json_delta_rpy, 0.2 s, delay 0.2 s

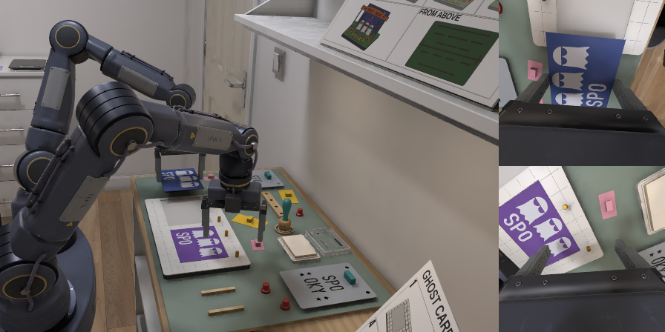R 477 -122 71, 3 2 -100, 92 -39 2, 110. L 421 216 65, 0 0 -100, -100 0 0, 107. Base. Camera 185 -1009 626, 31 87 -39, 95 -31 7

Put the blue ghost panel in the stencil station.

{"right": {"position": {"x": 41.2, "y": -29.9, "z": -0.5}, "rotation": {"roll": 1.3, "pitch": -0.9, "yaw": -13.2}}, "left": {"position": {"x": -1.8, "y": -37.8, "z": 1.3}, "grip": 0.88}}
